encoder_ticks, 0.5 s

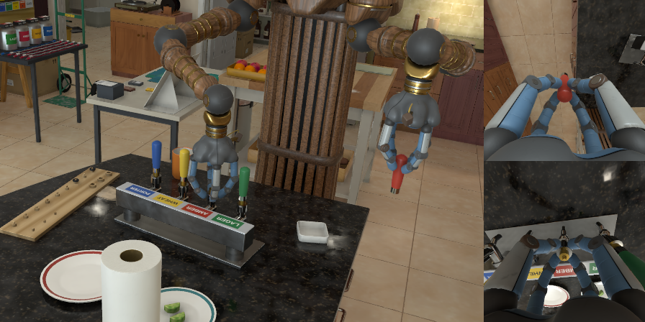R joints 11 85 -98 67 -92 81 -158, 796 28 138, 0 0 -100, 83 56 0, 28, tips 0 -23 179, 23 0 179, 0 24 179, -24 0 179. L joints 53 92 -76 65 86 -103 150, 795 528 360, 0 0 -100, 74 -67 0, 22, tips 0 21 178, 21 1 179, 0 -20 178, -21 0 178. Torso joints 475. Base. Camera 2074 653 860, -85 -36 -40, -42 90 8
2178,3018,937,2810,1005,2967,253,28,0,-23,179,23,0,179,0,24,179,-24,0,179,2647,3094,1178,2790,3026,879,3754,22,0,21,178,21,1,179,0,-20,178,-21,0,178,475,0,0,2048

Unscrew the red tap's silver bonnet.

2176,3019,937,2805,1007,2970,520,35,0,-27,178,27,0,179,-1,28,178,-27,1,178,2646,3094,1178,2789,3025,879,3753,7,-2,9,172,5,0,171,0,0,166,-8,0,172,475,0,0,2048
